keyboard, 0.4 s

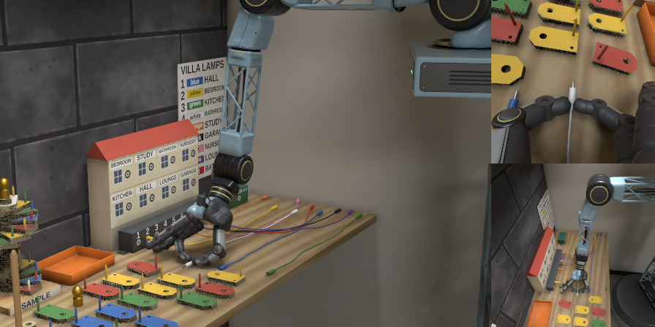R -140 700 1854, -39 76 -52, -87 -11 48, 3, tips 0 -16 159, 30 112 167, 0 10 161, -30 126 156. Base. Camera 709, 0 23 97, 100 0 0

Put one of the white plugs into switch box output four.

> d2 r21 w12 e3 x2
